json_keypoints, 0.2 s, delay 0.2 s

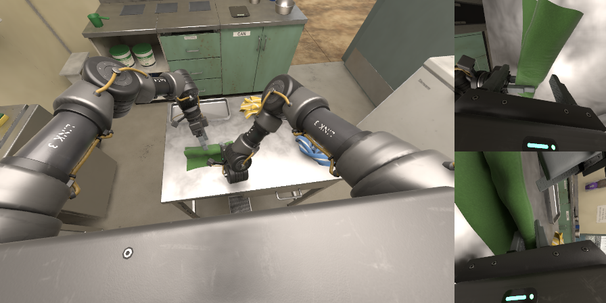R 518 -30 880, 86 20 -46, 47 0 88, 18. L 524 42 923, -46 -24 -86, 88 0 -47, 84. Base. Head -7 60. Camera 116 -8 1536, 49 -6 -87, -12 -99 0
{"right": {"points": [414.6, -53.0, 935.5, 509.2, -29.5, 863.1, 527.3, -29.6, 896.6]}, "left": {"points": [579.1, 71.0, 1025.8, 570.2, 42.4, 898.4, 478.4, 42.6, 947.4]}, "base": [0.0, 0.0, 0.000], "head": [-0.122, 1.050]}

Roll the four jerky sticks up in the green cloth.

{"right": {"points": [414.3, -52.9, 935.9, 509.6, -29.3, 864.7, 526.3, -29.4, 895.9]}, "left": {"points": [563.0, 57.3, 992.0, 554.1, 28.8, 864.6, 462.1, 29.7, 913.3]}}
